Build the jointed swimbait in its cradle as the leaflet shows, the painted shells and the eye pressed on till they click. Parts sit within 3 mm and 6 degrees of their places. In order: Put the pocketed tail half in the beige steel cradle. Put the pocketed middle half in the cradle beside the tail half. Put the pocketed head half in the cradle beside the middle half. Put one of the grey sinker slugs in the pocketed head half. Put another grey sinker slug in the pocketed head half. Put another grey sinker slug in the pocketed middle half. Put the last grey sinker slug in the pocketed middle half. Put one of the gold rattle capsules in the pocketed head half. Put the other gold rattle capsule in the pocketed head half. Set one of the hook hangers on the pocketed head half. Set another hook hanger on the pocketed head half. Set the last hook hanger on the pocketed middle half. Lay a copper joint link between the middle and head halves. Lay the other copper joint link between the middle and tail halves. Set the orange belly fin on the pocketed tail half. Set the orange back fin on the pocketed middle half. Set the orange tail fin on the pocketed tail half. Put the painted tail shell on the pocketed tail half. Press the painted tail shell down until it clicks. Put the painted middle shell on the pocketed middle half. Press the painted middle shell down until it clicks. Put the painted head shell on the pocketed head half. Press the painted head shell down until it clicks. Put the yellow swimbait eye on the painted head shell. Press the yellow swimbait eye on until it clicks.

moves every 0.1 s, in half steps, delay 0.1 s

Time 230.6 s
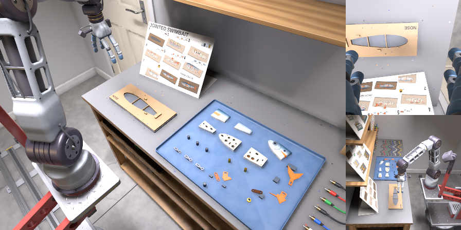C546 R415630480500600500429500571126t518426647i518574647m482574647r482426647e398538392

hold
R506502495500510500500t500504500i500496500m500496500r500504500
R517504486500524500500t500507500i500493500m500493500r500507500
R532506476500544500500t500510500i500490500m500490500r500510500
R545510466500564500500t500510500i500490500m500490500r500510500
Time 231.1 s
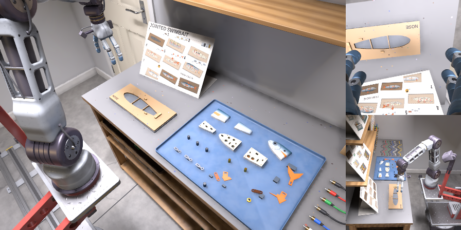C546 R417630479500600500435500576123t518430647i518570647m482570647r482430647e398537391

R555512457500580500500t500509500i500490500m500490500r500510500
R561514451500588500500t500507500i500489500m500489500r500510500
R563514450499590499500t500505500i500489500m500489500r500511500
R564514451499592499500t500505500i500489500m500489500r500511500
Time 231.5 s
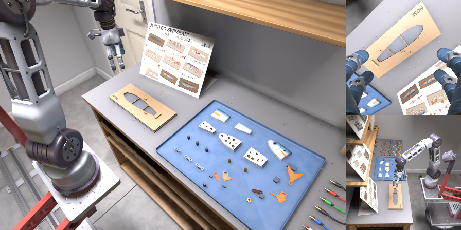C546 R430633469500600500494499600096t518443647i518555647m482555647r482444647e400536386

R564514451500592500500t500506500i500489500m500489500r500511500
R564514449500592500500t500507500i500489500m500489500r500511500
R563514450499592499500t500508500i500489500m500489500r500511500
R563514450499592499500t500509500i500490500m500490500r500510500
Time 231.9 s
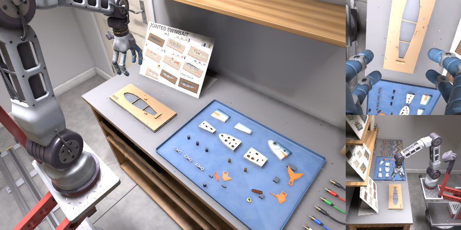C546 R444636458499600500559500581076t518450647i518542647m482542647r482457647e402536382

R564514451499592499500t500509500i500495500m500495500r500505500
R564514451499592499500t500509500i500496500m500496500r500504500
R564514451499590499500t500504500
R564514449499590499500t500505500
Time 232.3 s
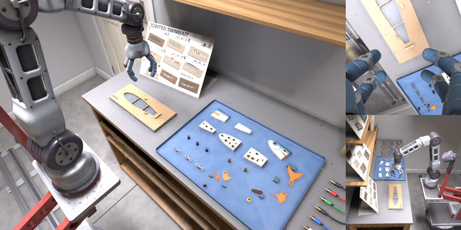C546 R456639449500600500595500532059t518460647i518535647m482535647r482464647e405536380

R563514450499592499500t500503499i500496499m500496499r500504499
R564514451500592497500t500508499i500489498m500489498r500511498
R564514451500592497500t500502500i500501500m500501500r500499500
R563514450500592500500r500497500
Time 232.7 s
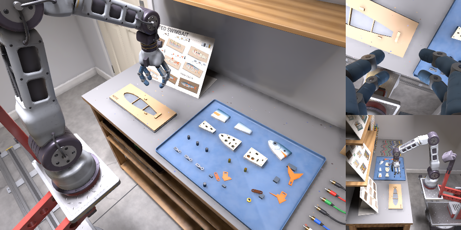C546 R471642437500600500590500457045t518467646i518528646m482528646r482471646e409536379

R564514451500592500500i500506501m500506501
R564514451499592499500
R563514450499590499500
R563514450499590499500
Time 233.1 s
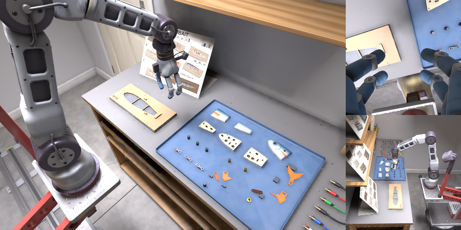C546 R485645426500600500542500409051t518466647i518534647m482534647r482466646e416537379

R564514451499592499500
R564516451499592499500
R561514451499588499500
R558512454500584500500
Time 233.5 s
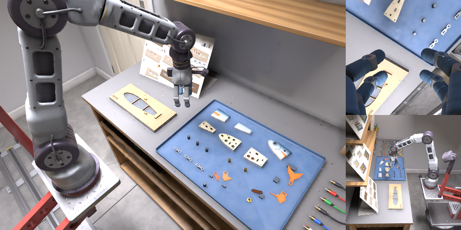C546 R499648415500600500476500403051t518466647i518534647m482534647r482466646e424539378

R551510461500574500500
R539510469499560499500
R525506480499538499500
hold
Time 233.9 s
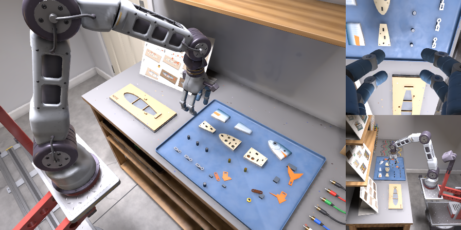C546 R509651407500600500432500427051t518466647i518534647m482534647r482466646e431542377

R501500499
hold
hold
R501506501
R501520501e503518503
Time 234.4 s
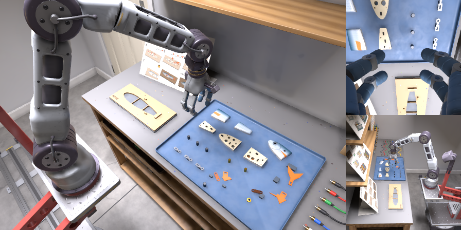C546 R509651407500600500430500429051t518466647i518534647m482534647r482466646e432542377

R501536501e503534506
R501548501e503542506
R500548500e504540504
R500546500e503538503
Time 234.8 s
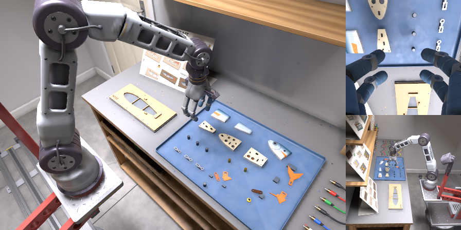C546 R510659407500600500430500429051t518466647i518534647m482534647r482466646e433548378

R499536499e499536501
R499522499e494530500
hold
R499500499
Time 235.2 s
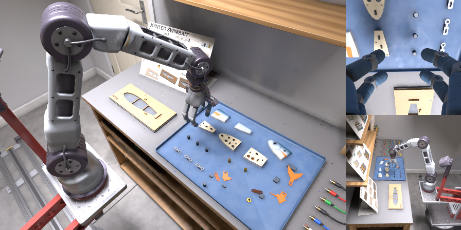C546 R510666407500600500430500429051t518466647i518534647m482534647r482466646e433556379

hold
hold
hold
R503504503500486500500
R504508504500468500500
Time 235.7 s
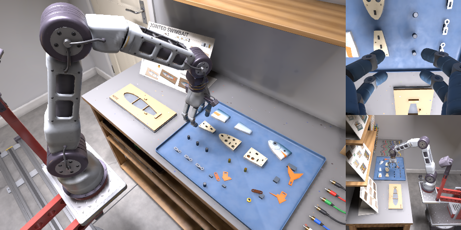C546 R509666407500600500430500429051t518466647i518534647m482534647r482466646e432556378

R507512507500446500500
R510514510500428500500
R511518512500418500500
R511520512500412500500
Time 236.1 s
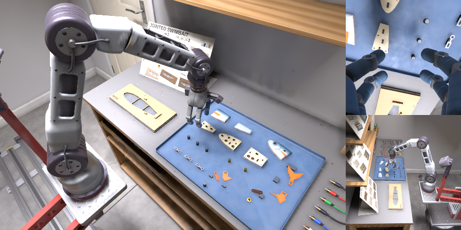C546 R511668408500600500461500408051t518466647i518534647m482534647r482466646e435557380

R511520512500408500500
R511518512500408500500
R511518512500408500500
R511520512501408501500
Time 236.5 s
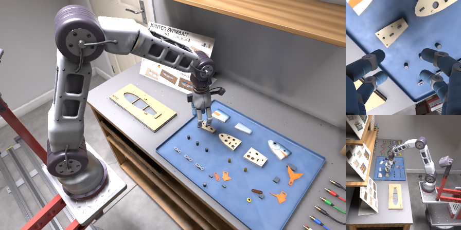C546 R513672411500600500526500404051t518466647i518534647m482534647r482466646e439559382

R511520512501408501500
R511520512500408500500
R512520513500408500500
R512520513500408500500
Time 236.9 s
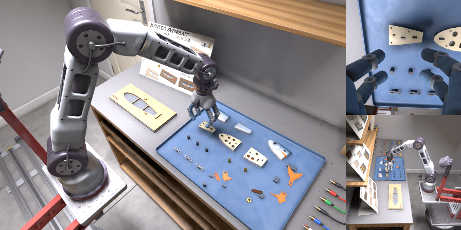C546 R515676413499600500582500442051t518466647i518534647m482534647r482466646e443562384

R511520512500408500500
R511518512503408500500
R511520512501408501500
R511520512500412500500
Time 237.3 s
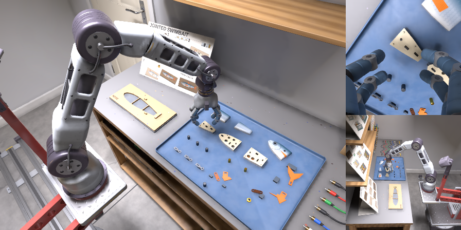C546 R518680416500600500600500507051t518466647i518534647m482534647r482466646e446564386

R510518510500424500500
R508520509500436500500
R505524506500454500500
R503526503501472499500
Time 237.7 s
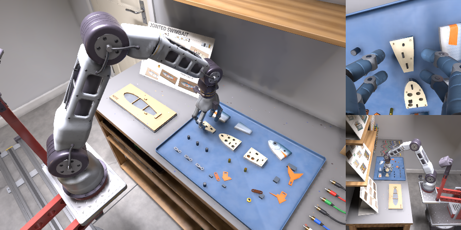C546 R520685418500600499579501561051t518466647i518534647m482534647r482466646e450567388

R501518501500488500500
R500506500500496500500
hold
hold
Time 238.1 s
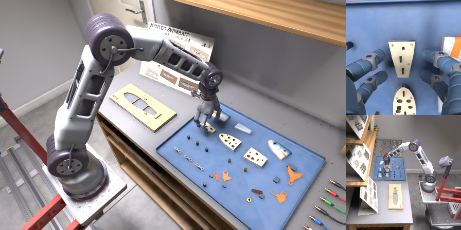C546 R520688419500600499571501571051t518466647i518534647m482534647r482466646e452568389

R500514497
R502526496
R500530497
R500524500
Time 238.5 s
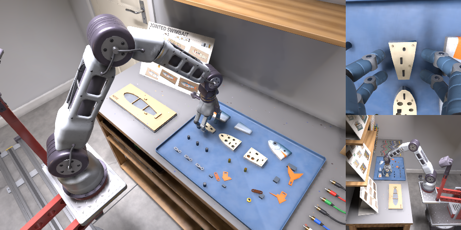C546 R521691418500600500571500571051t518466647i518534647m482534647r482466646e453569390

R500514500
hold
hold
hold
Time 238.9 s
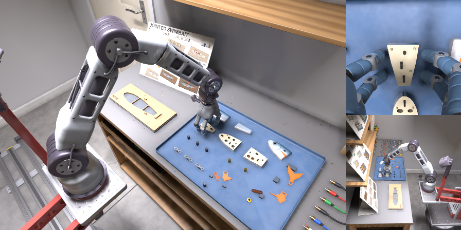C546 R521694418500600500571500571051t518466647i518534647m482534647r482466646e454570390

Rt500504500i500496500m500496500r500503501
Rt500505500i500495500m500495500r500505501
Rt500505500i500495500m500495500r500505500
Rt500506500i500494500m500494500r500506500
Rt500506500i500494500m500494500r500506500
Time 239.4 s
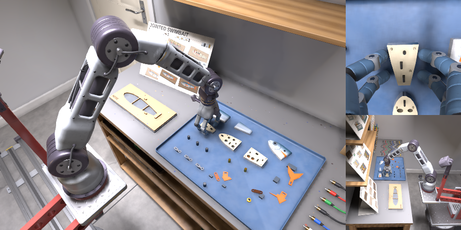C546 R521694418500600500571500571042t518471647i518529647m482529647r482471647e454570390

Rt500506500i500494500m500494500r500505500
Rt500500499i500499500m500494500r500506500
Rt500500499m500494499r500506499
Rm500494500r500506500
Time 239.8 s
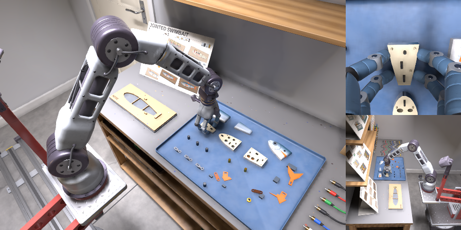C546 R521694418500600500571500571038t518473647i518527647m482522647r482477647e454570390

Rm500494500r500505500
Rt500503499i500494498m500496499r500504499
Rt500508498i500487496m500490496r500510496
Rt500512496i500481494m500484493r500516493
Rt500512497m500484494r500517494
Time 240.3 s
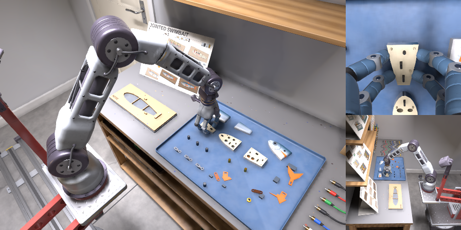C546 R521694418500600500571500571036t518474646i518526647m482520647r482479647e454570390

hold
Rr500516494
hold
hold
R500482500
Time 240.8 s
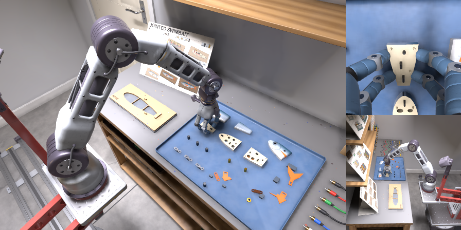C546 R521694418500600500571500571035t518474646i518525646m482519646r482480646e454570390

R499460501
R484438506
R465430516
R434446532
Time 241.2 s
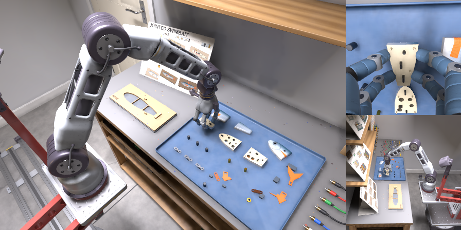C546 R518685419500600500571500571035t518474646i518525646m482519646r482480646e450567389

R409476546
R396494553501500501500
R393498553
R393500553
